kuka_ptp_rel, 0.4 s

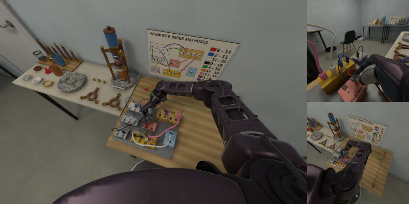R joints 66 22 -105 68 139 -66 -51, 363 6 73, -71 0 -70, 1 100 0, 0, tips 13 35 105, 14 46 106, 6 37 53, -8 35 48, -18 34 43. Torso joints 718. Base. Head -5 57. Camera 119 -8 646, 54 -4 -84, -8 -100 0

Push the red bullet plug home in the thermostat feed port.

PTP_REL {A1 0.61, A2 0.48, A3 0.24, A4 1.27, A5 -0.16, A6 0.13, A7 0.92}
GRIP(7.6)
SET_thumb({thumb_x -2.9, thumb_y -30.7, thumb_z 8.6})
SET_index({index_x -5.8, index_y 32.0, index_z 9.8})
SET_middle({middle_x -1.0, middle_y 0.3, middle_z 8.2})
SET_ring({ring_x 0.1, ring_y -1.2, ring_z 6.6})
SET_little({little_x -0.3, little_y -1.0, little_z 4.1})
